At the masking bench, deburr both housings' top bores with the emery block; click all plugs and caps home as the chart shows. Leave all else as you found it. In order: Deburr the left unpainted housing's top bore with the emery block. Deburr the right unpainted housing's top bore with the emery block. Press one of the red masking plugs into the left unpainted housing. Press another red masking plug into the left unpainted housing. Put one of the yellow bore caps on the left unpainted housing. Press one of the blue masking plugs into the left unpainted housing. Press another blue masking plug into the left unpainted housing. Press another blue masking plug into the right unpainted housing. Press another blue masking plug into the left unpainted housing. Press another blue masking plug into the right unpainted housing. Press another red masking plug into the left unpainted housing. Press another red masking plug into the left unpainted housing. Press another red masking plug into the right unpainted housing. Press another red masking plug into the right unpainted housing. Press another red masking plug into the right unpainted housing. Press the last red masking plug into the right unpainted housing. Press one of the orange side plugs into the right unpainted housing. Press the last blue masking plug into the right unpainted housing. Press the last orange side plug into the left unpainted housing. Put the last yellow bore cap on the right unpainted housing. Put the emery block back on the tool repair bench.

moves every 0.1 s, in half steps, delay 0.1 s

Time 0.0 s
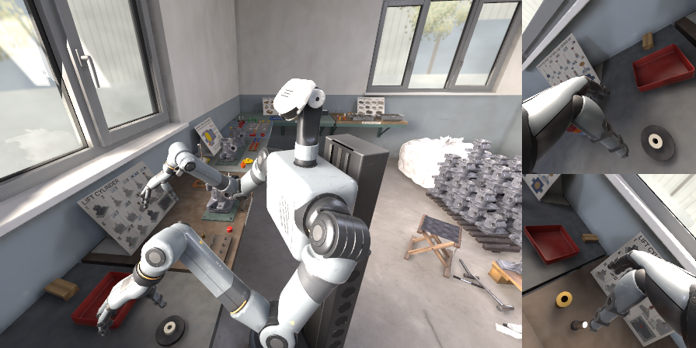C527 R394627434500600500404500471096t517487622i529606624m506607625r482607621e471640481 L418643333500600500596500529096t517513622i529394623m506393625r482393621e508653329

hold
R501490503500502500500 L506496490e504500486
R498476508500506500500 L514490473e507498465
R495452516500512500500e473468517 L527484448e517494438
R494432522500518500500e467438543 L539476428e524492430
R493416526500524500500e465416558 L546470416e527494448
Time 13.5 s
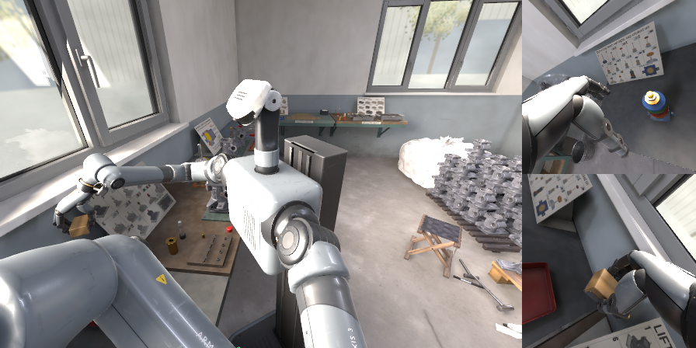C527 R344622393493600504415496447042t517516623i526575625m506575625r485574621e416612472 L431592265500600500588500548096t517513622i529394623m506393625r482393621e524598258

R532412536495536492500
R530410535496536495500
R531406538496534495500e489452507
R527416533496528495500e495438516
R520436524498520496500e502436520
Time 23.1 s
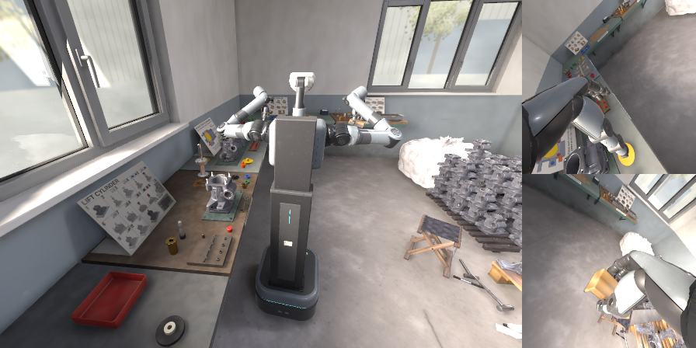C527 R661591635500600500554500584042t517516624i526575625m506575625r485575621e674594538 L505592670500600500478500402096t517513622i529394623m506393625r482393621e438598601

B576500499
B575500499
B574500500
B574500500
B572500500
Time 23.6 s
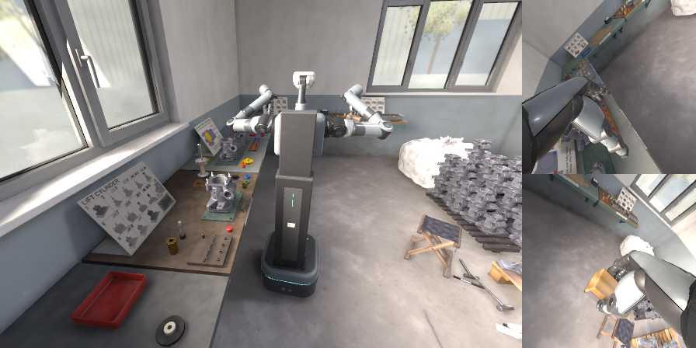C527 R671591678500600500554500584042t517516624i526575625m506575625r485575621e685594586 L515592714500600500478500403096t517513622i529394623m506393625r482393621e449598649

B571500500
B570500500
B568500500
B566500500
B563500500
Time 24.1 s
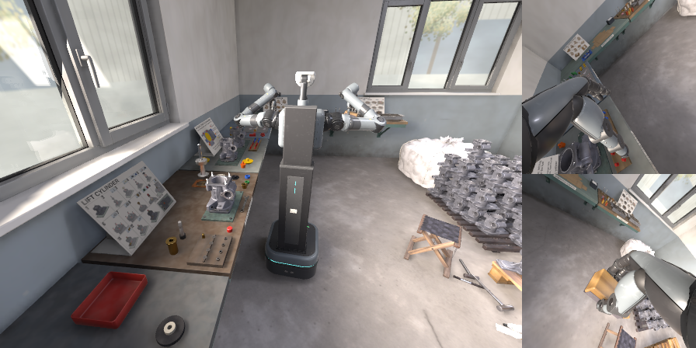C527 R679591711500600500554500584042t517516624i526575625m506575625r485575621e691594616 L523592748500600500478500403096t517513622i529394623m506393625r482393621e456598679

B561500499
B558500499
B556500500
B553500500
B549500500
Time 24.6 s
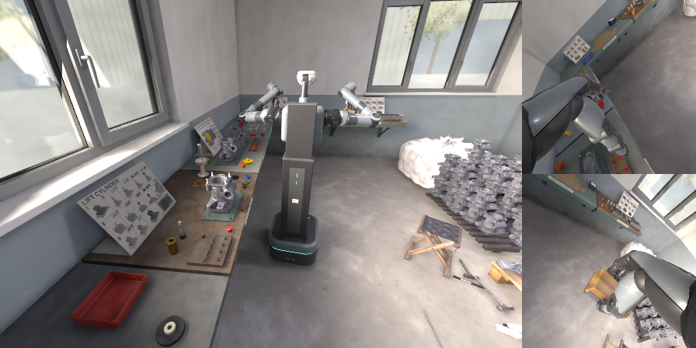C527 R686591742500600500554500584042t517516624i526575625m506575625r485575621e699594647 L530592779500600500478500403096t517513622i529394623m506393625r482393621e463598711

B546500500
B542500500
B539500500
B535500500
B531500500
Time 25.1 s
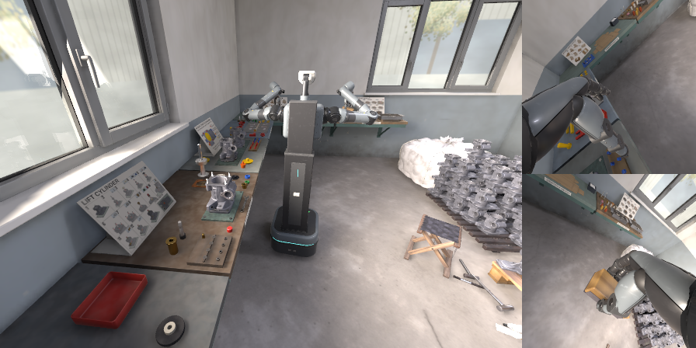C527 R691591765500600500554500584042t517516624i526575625m506575625r485575621e704594671 L535592802500600500478500403096t517513622i529394623m506393625r482393621e469598735

B527500500
B523500500
B518500500
B514500500
Rt504533491r499496500 B510500500
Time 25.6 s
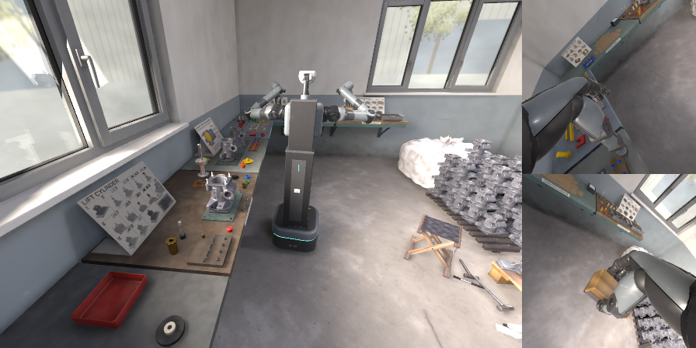C527 R694592778500600500554500584042t517516624i526575625m506575625r485575621e707594684 L538592814500600500478500403096t517513622i529394623m506393625r482393621e472598748

B506500500
hold
Rr499495499 B500500503
B500500509
B500500517
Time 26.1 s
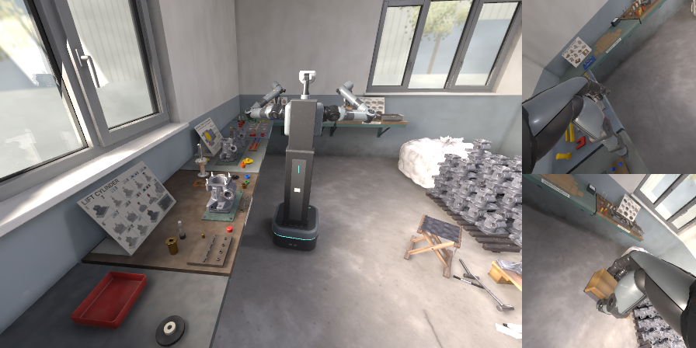C527 R694591780500600500554500584042t517516624i526575625m506575625r485575621e708594688 L538592815500600500478500402096t517513622i529394623m506393625r482393621e472598750

B500500524
R496500502 B500500529
L496500500 B500500534
B500500539
B500500544
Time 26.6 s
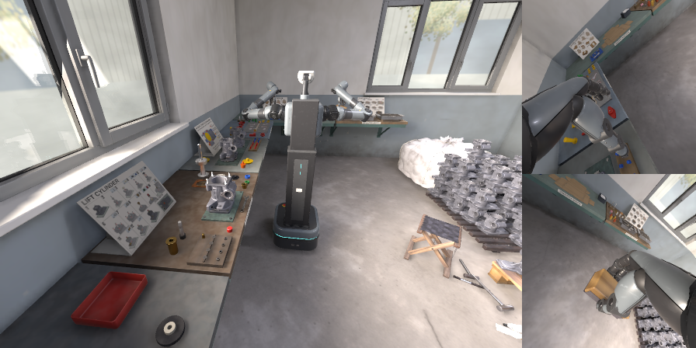C527 R681591793500600500544500590042t517516624i526575625m506575625r485575621e705594703 L521592810500600500490500401096t517513622i529394623m506393625r482393621e464598738

R499498502 B500500549
L498500499 B500500554
B500500559
B500500563
B500500567
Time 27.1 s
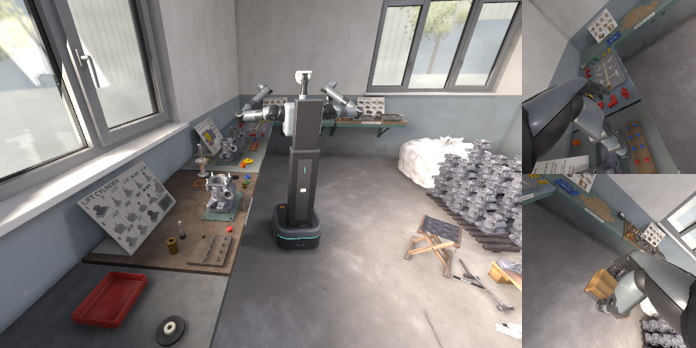C527 R657591810500600500527500596042t517516624i526575625m506575625r485575621e699593724 L497592798500600500508500400096t517513622i529394623m506393625r482393621e455598719

R498498499 B500500571
B500500574
L498500499 B500500577
B500500580
B500500583
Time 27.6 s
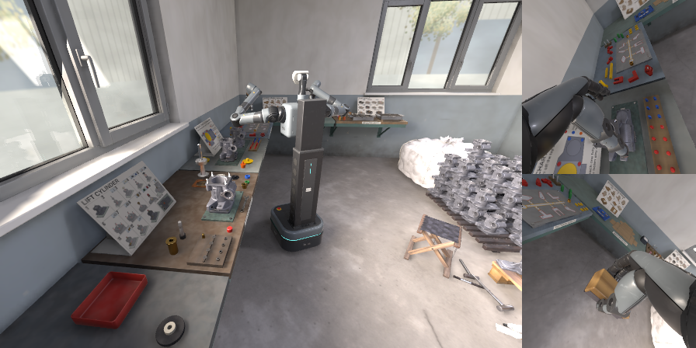C527 R612591828500600500497500600042t517516624i526575625m506575625r485575621e676593760 L464592768500600500537500407096t517513622i529394623m506393625r482393621e447598677

B500500585
B500500585
B500500586
B500500587
B500500587
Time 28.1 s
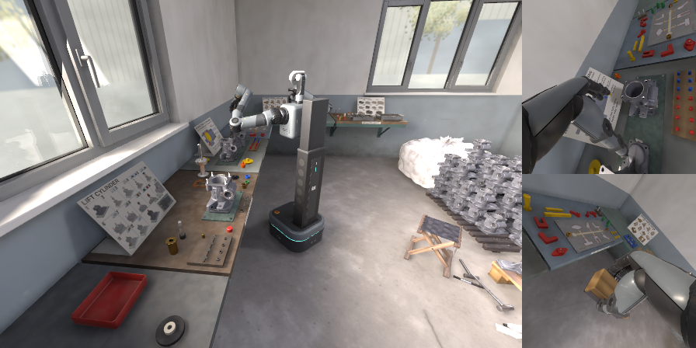C527 R567591831500600500468500595042t517516624i526575625m506575625r485575621e651593782 L441592731500600500562500422096t517513622i529394623m506393625r482393621e450598643

B500500586
B500500586
B500500585
B500500583
B500500580
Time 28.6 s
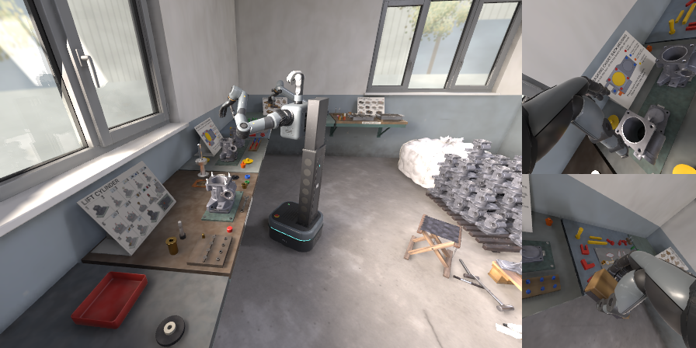C527 R512591818500600500437500578042t517516624i526575625m506575625r485575621e605593802 L430592681500600500586500448096t517513622i529394623m506393625r482393621e471598598

B500500577
B500500575
B500500572
B500500569
B500500565
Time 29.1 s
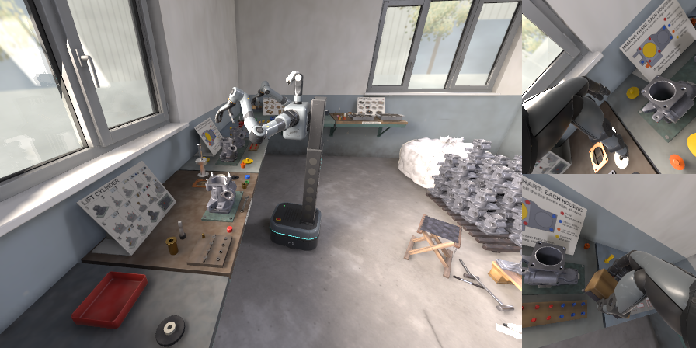C527 R475591794500600500418500558042t517516624i526575625m506575625r485575621e568593805 L433592640500600500596500474096t517513622i529394623m506393625r482393621e496598571

B500500560
B500500555
B500500551
R502500501 B500500545
B500500540
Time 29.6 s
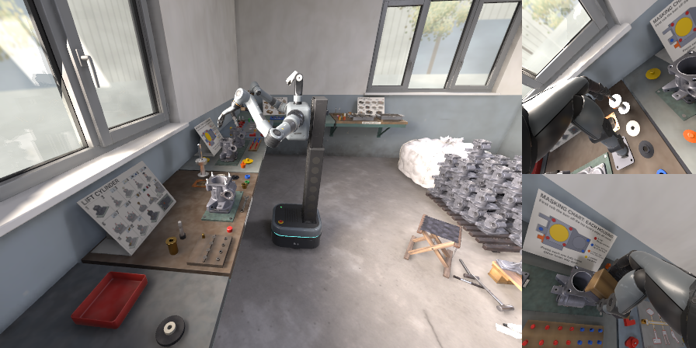C527 R453591771500600500408500540042t517516624i526575625m506575625r485575621e542593800 L443592611500600500600500494096t517513622i529394623m506393625r482393621e518598557

R502498501 L501500503 B500500534
B500500529
B500500523
R502500501 B500500518
R502500504i499481496r499496499 L499498502 B500500512
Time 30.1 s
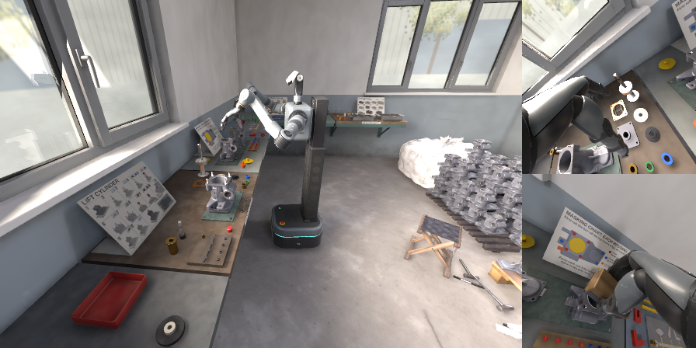C527 R444591758500600500405500530042t517516624i526575625m506575625r485575621e529593796 L450592598500600500600500504096t517513622i529394623m506393625r482393621e531598552

hold
hold
hold
hold
R501498498
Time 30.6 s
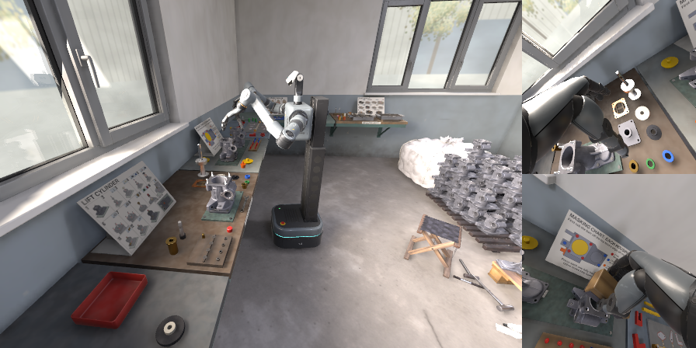C527 R443591757500600500404500529042t517516624i526575625m506575625r485575621e528594795 L451592597500600500600500505096t517513622i529394623m506393625r482393621e531598551

Ri499481495m500490497r499496499
Ri499481495r499496499
Ri499481495r499496499
Ri499482496r499496500
Ri499482496r499497500
Ri499482496r499496500
R497504486i499482496r499496499e503490502
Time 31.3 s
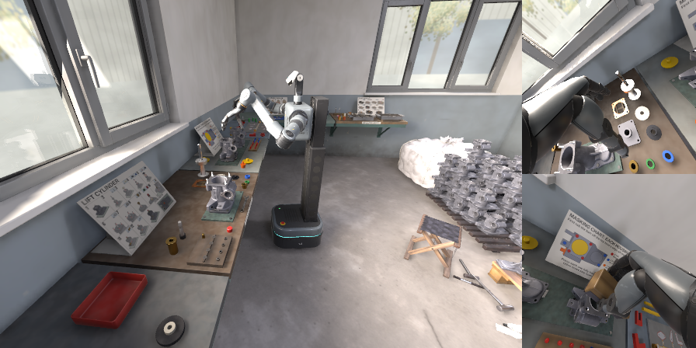C527 R443591757500600500404500530042t517516624i526575625m506575625r485575621e528594795 L451592597500600500600500505096t517513622i529394623m506393625r482393621e531598551

R493512470i499482496r499495499e499476502
R487524445503498499500i499482496r499496499e482480496
R481538423503496499500i499482496r499496499e459498482
R475540410504494500500i499482496r499496499e442512472
R476544406507494500500i499482496r499496499
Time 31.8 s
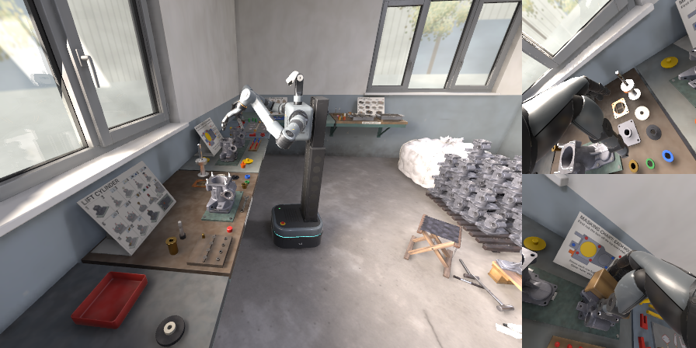C527 R440597744501600502404500528042t517516624i526575625m506575625r485574621e524591794 L451591597500600500600500505096t517513622i529394623m506393625r482393621e531598551

R476548406508492498500i499482496r499496499
R474544404508492498500i499482496r499496500
R477548404508492498500i499482496r499496500
R477548404508490498500i499482496r499496499
R477546407508490498500i499482496r499495499
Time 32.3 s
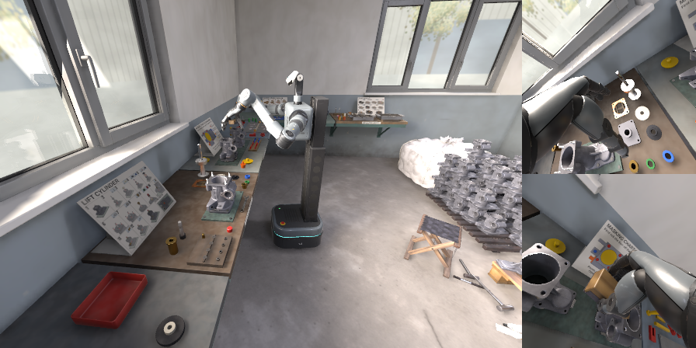C527 R432612716503599512402500520042t517516624i526575625m506575625r485574621e502597777 L451592597500600500600500505096t517513622i529394623m506393625r482393621e531598551

R477546407507490500500t503534491i499482496r499496499
R476546406507492500500i499482496r499496499
R476546406507492500500i499482496r499496499
R479542415507494500500i499482496r499496499
R484536427504494500500i499481496r499496500
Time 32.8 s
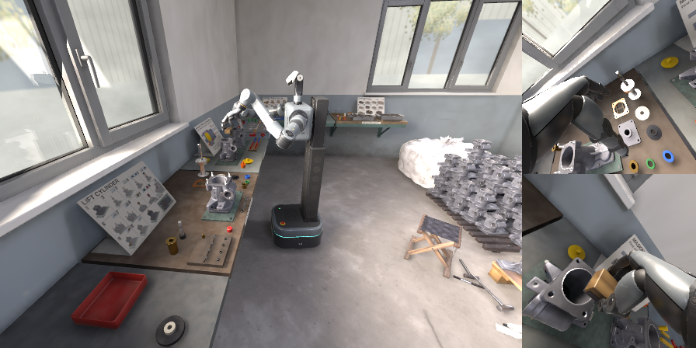C527 R426624691503598520401500513042t517516624i526575625m506575625r485574621e489601758 L451592597500600500600500505096t517513622i529394623m506393625r482393621e531598551

R489532453502496501500i499481496r499496500
R495532481i499481496r499496499e497506489
R500530500i499481495r499495499
R501524503i499481495r499496499
R502520501i499481495r499496499
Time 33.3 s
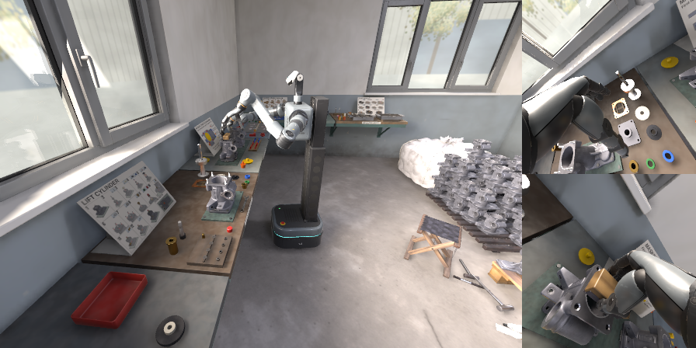C527 R425632685502598521401500511042t517516624i526575625m506575625r485574621e488603753 L451592597500600500600500505096t517513622i529394623m506393625r482393621e531598551

R500518500i499482496r499496499
R500512500i499482496r499496499
Ri499482496r499496500
Ri499482496r499496500
Rt503533491i499481496r499496499
Ri499481496r499495499
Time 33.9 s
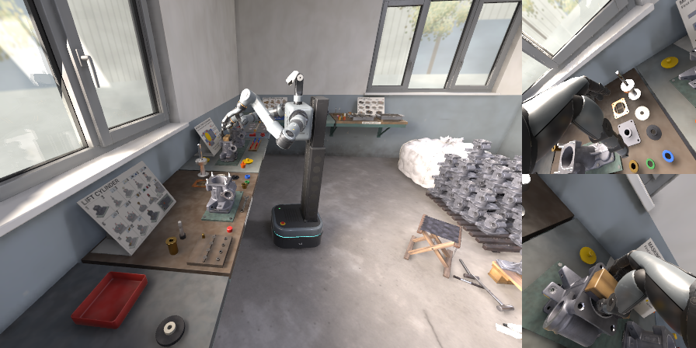C527 R424635685502598520401500511042t517516624i526575625m506575625r485575621e488605753 L451592597500600500600500505096t517513622i529394623m506393625r482393621e531598551

R478504501i499481496r499496499
R449506504i499481496r499496499
R442506507i499482496r499496499
R455506508i499482496r499496499
R482506506i499482496r499496499
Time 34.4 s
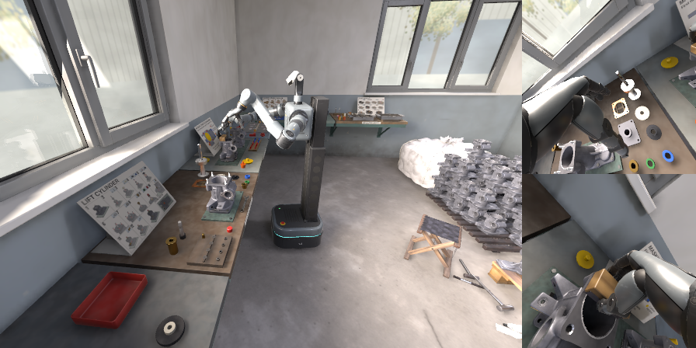C527 R416635685502598521401500511042t517516624i526575625m506575625r485575621e487603750 L451592597500600500600500505096t517513622i529394623m506393625r482393621e531598551

R511506505i499482496r499496500
R541506502i499481495r499496500
R564506499i499481495r499496499e512510523
R573506495i499481495r499495499e512510523
R575506492i499482496r499496499e511514516
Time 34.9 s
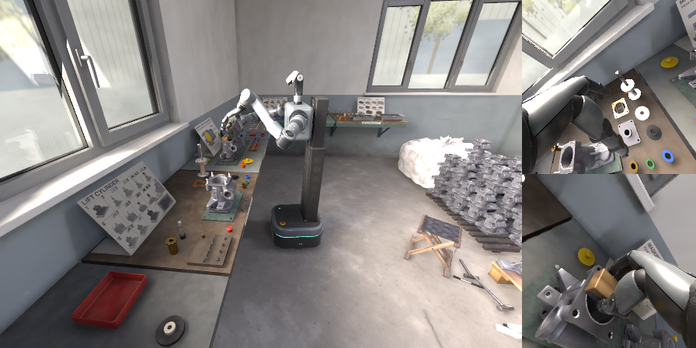C527 R426635685501598520401499511042t516517623i526575625m506575625r485575621e488605754 L451592597500600500600500505096t517513622i529394623m506393625r482393621e531598551

R562506491i499481496r499496499e508512510
R545506492i499481496r499496499
R518506494i499481496r499496499
R489506495i499481495r499496500
R461506499i499481495r499496500
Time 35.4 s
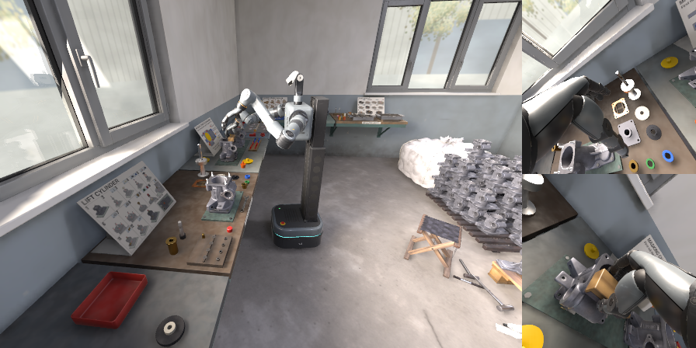C527 R434635684502598520401499511042t516516623i526575625m506575625r485575621e490607756 L451592597500600500600500505096t517513622i529394623m506393625r482393621e531598551

R437506504i499482496r499496500
R427506509t505533491i499482496r499496499
R426506511i499482496r499496499
R437506511i499482496r499496499
R451504512t503536491r500496500
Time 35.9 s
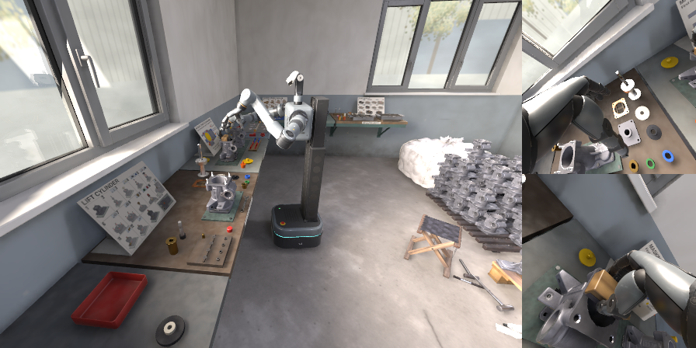C527 R417635685502598521401500511042t517514624i526573625m506573624r485573620e486604750 L452592597500600500600500505096t517513622i529394623m506393625r482393621e531598551

R479504508t503535491i499482495m500491498
R510504506r500496499e504500512
R541504502r500495499e508502521
R565504497
R573504495
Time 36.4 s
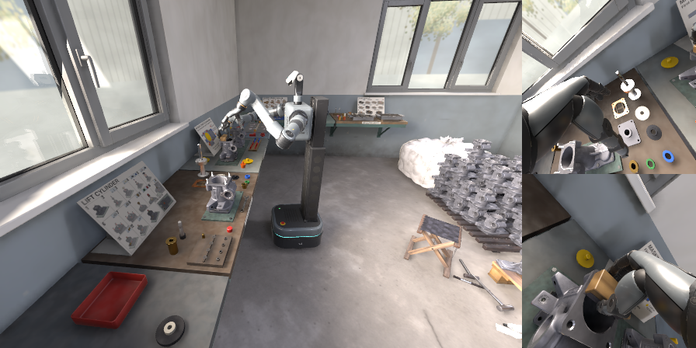C527 R422635686501598520401499511042t516515623i526573625m506573624r485574621e488604753 L451592597500600500600500505096t517513622i529394623m506393625r482393621e531598551

R575504492
R562504491
R543504491
R515504495
R489504498
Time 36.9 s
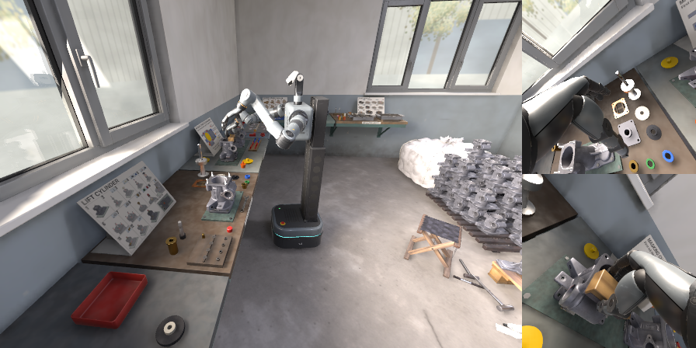C527 R435635684502598520401499511042t516514623i526573625m506573624r485573621e490607755 L451592597500600500600500505096t517513622i529394623m506393625r482393621e531598551

R460504504
R438504509
R448504508e492486493
hold
R496504502
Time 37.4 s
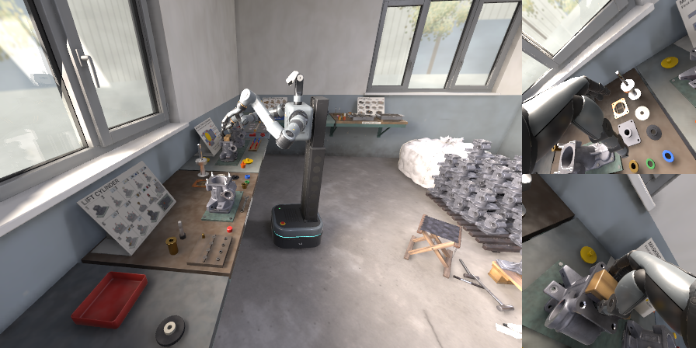C527 R425635685502598521401500511042t516514623i526573625m506573624r485573621e488604753 L451592597500600500600500505096t517513622i529394623m506393625r482393621e531598551

hold
hold
R499492502
R501474503
R500466512
R503470525
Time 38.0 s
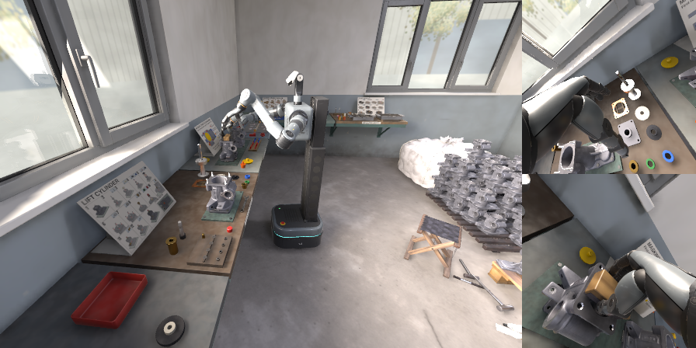C527 R425632685502598520401500511042t516515623i526573625m506573624r485573621e488603754 L451592597500600500600500505096t517513622i529394623m506393625r482393621e531598551

R507480554
R509490581
R511494598e544492578
R510494602e550484580
R511494605
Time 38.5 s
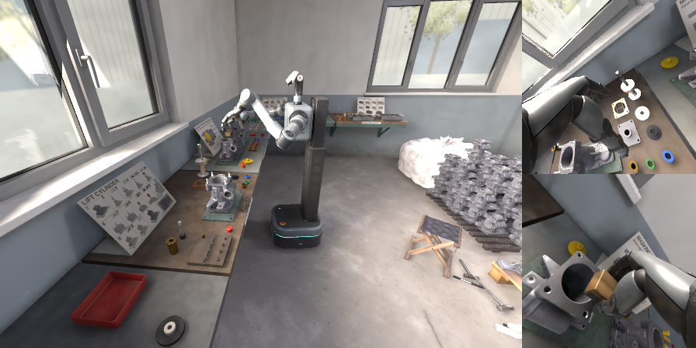C527 R426628701502598520401500511042t516515623i526573625m506573624r485573621e494602766 L451592597500600500600500505096t517513622i529394623m506393625r482393621e531598551

R512496603
R513496602
R515498603501500498500
R514500604
R514500604e575458553
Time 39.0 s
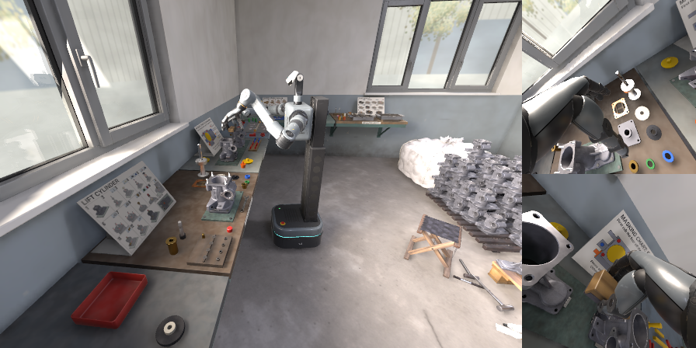C527 R430628732502598520401500511042t516515623i526573625m506573624r485573621e515596789 L451592597500600500600500505096t517513622i529394623m506393625r482393621e531598551

R514500604
R512498603
R510496602t505535491m500490497
R510498602
R509498592
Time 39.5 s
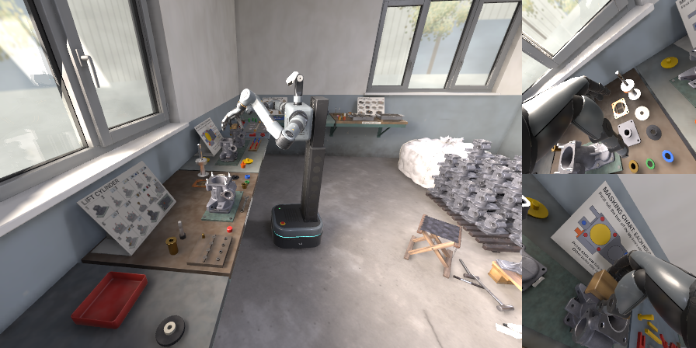C527 R433628760502598520401500511042t516514624i526573625m506573624r485573621e535581798 L451592597500600500600500505096t517513622i529394623m506393625r482393621e531599551

R507498577
R505508550
R502522520
R500530504
R500526500
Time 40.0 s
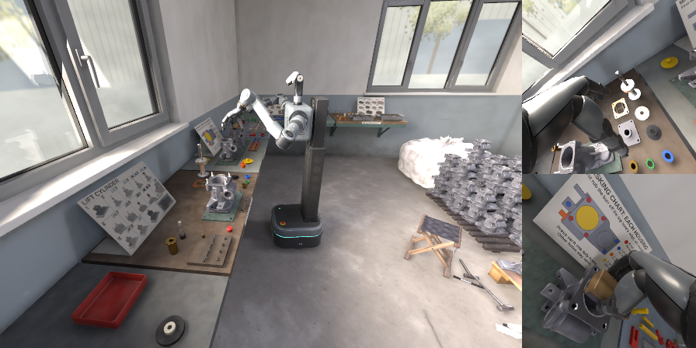C527 R434631774502598520401500511042t517514624i526573625m506573624r485573621e541575798 L451592597500600500600500505096t517513622i529394623m506393625r482393621e531599551

R500520500502500501500
R501516498
R501512498
hold
hold
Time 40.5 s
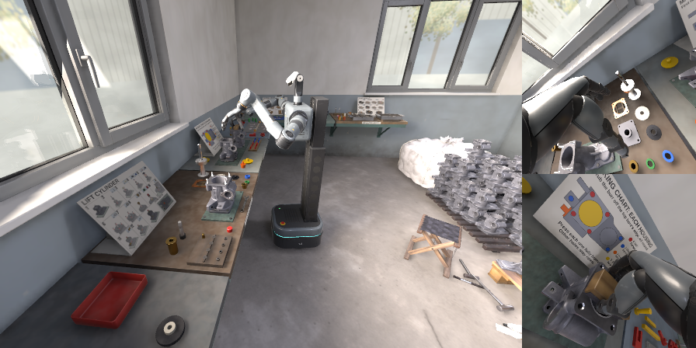C527 R434635774502598521401500511042t517514624i526573625m506573624r485573621e541577798 L451592597500600500600500505096t517513622i529394623m506393625r482393621e531599551

R470504503
R442506507
R442506507
R462506505
R493506503
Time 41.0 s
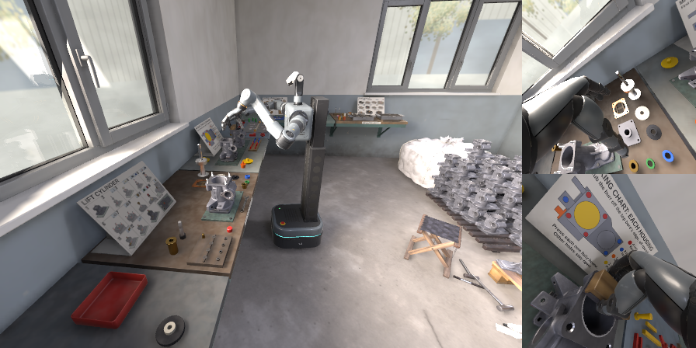C527 R426635775502598521401500511042t517514624i526573625m506573624r485573621e533587797 L451592597500600500600500505096t517513622i529394623m506393625r482393621e531599551

R521506504e518474504
R548506501e545448511
R569506498t503535491e556430508
R577504493
R573506491
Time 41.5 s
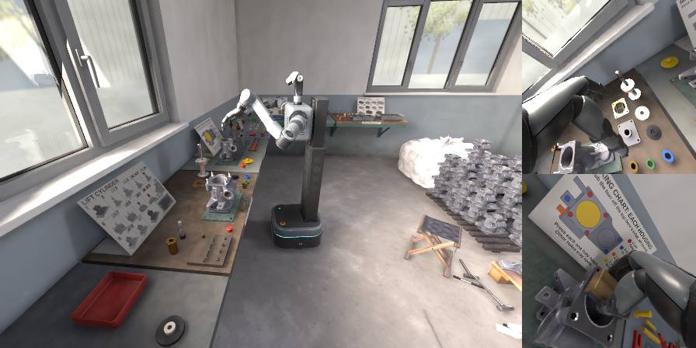C527 R434635775502598521401499511042t517515623i526573625m506573624r485573621e543573798 L451592597500600500600500505096t517513622i529394623m506393625r482393621e531598551

R557506490
R537506490
R509506494
R479506499
R452504506
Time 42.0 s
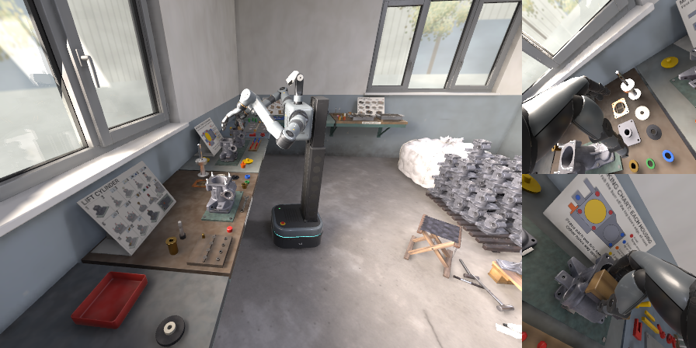C527 R444635773502598521401499511042t516515623i526573624m506573624r485573621e546564796 L451592597500600500600500505096t517513622i529394623m506393625r482393621e531598551

R434504509
R425506508
R428506507
R444506508
R465506507
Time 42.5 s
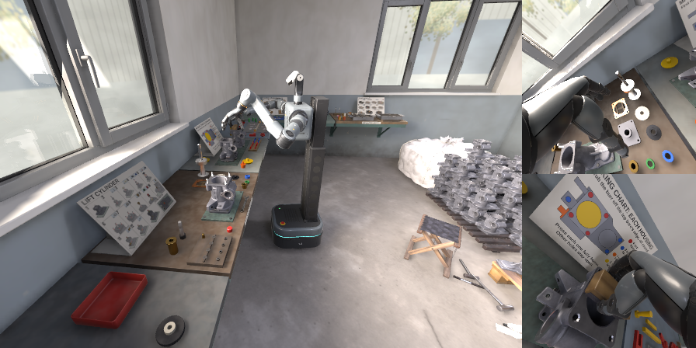C527 R427635775502598521401500511042t516515623i526573624m506573624r485573621e533588797 L451592597500600500600500505096t517513622i529394623m506393625r482393621e531598551

R494506506
R520506505
R547506503
R568504497
R577504493
